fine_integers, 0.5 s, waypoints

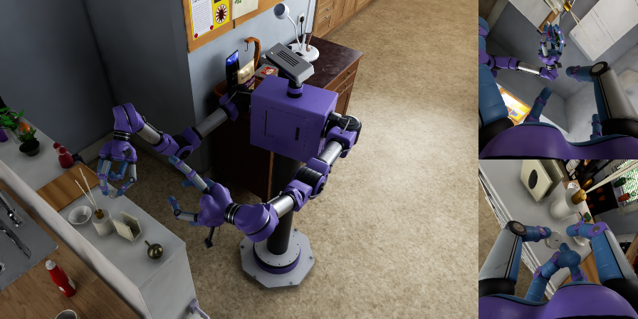R 775 -389 73, 72 17 -67, 23 -97 0, 32, tips 0 -32 177, 35 0 179, -3 19 181, 26 0 113. L 754 -86 208, -5 -99 -12, 100 -5 0, 50, tips 0 35 179, 140 0 161, 0 -35 179, -140 0 161. Camera 1283 408 1055, -62 -34 -71, -47 88 -1
77452,-38873,7277,-27729,-3195,-12214,3173,0,-3219,17652,3540,0,17917,-287,1914,18127,2569,-1,11321,75442,-8645,20823,13371,12716,-11819,5048,0,3488,17902,13978,2,16064,1,-3521,17933,-13978,-2,16064

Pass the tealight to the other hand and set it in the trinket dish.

76724,-25320,16523,-28540,236,-13182,1678,0,-2623,17385,3514,-1,17907,-256,876,17605,2567,-1,11306,75741,-9379,20325,13308,12779,-11625,5020,0,3431,17909,14006,2,16043,1,-3485,17942,-14006,-2,16043
